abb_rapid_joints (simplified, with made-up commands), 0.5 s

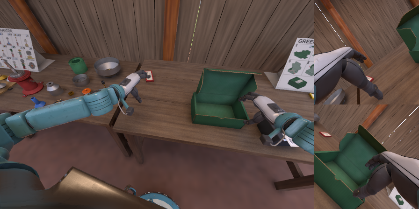R joints 67 64 -77 119 15 -35 66, 556 -208 937, 43 19 -88, 82 33 47, 78, tips 15 0 124, 21 93 125, 4 94 125. L joints 26 60 -38 133 -3 -51 75, 516 223 959, 57 -20 -80, -81 1 -58, 96, tips 15 13 123, 21 -106 124, 4 -106 126. Torso joints 283. Base. Head 20 50. Camera 151 27 1333, 61 22 -77, 34 -94 0
T_ROB_R: MoveAbsJ [67.2,64.3,-77.4,118.6,15.1,-34.9,65.9], v10, fine, tool0;
T_ROB_R: g_MoveTo 78.3;
T_ROB_R: Set_thumb [15.3,0.1,124.4];
T_ROB_R: Set_index [21.4,93.2,125.0];
T_ROB_R: Set_middle [4.1,93.7,125.2];
T_ROB_L: MoveAbsJ [25.9,60.0,-37.6,133.2,-3.4,-51.0,74.5], v10, fine, tool0;
T_ROB_L: g_MoveTo 96.0;
T_ROB_L: Set_thumb [15.1,12.6,122.9];
T_ROB_L: Set_index [21.1,-106.1,124.0];
T_ROB_L: Set_middle [4.3,-106.3,125.6];
Set_torso [282.7];
Set_base [0.0,0.0,0.0];
Set_head [19.9,49.9];

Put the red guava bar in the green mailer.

T_ROB_R: MoveAbsJ [47.7,73.0,-67.2,139.3,-19.4,-59.1,90.8], v200, fine, tool0;
T_ROB_R: Set_thumb [15.3,0.5,124.4];
T_ROB_R: Set_middle [4.1,93.9,124.9];
T_ROB_L: MoveAbsJ [19.8,65.3,-35.1,139.0,-15.5,-54.7,76.4], v80, fine, tool0;
T_ROB_L: Set_thumb [14.9,11.9,122.8];
T_ROB_L: Set_index [21.4,-105.7,123.8];
T_ROB_L: Set_middle [4.0,-105.9,125.3];
Set_base [0.0,-0.1,0.0];
